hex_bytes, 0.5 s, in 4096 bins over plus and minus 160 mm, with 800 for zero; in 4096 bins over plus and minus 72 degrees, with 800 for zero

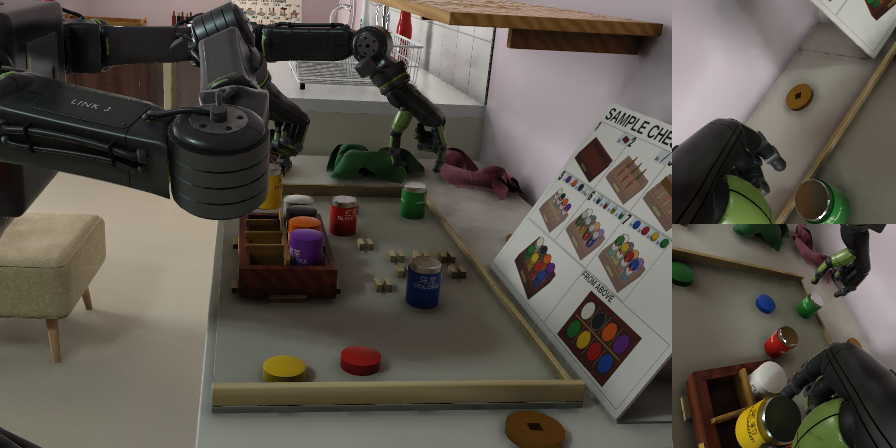R -81 284 1052, 0 100 0, 63 1 77, 25, tips 15 18 124, 15 73 125, 6 45 63, -11 43 56, -22 42 51. L 165 321 1307, 0 100 1, -95 -1 31, 37, tips 15 -11 124, 15 -82 125, 6 -43 74, -10 -40 66, -21 -39 60. Base. Camera 1208, 2 32 95, 100 -6 0

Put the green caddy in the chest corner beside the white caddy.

7F07F2A8580A812800E5380080080080080080080080080080080080080080080083F7ED9EA7FF8177FE9D7800800800800800800800800800800800800800800800800800800
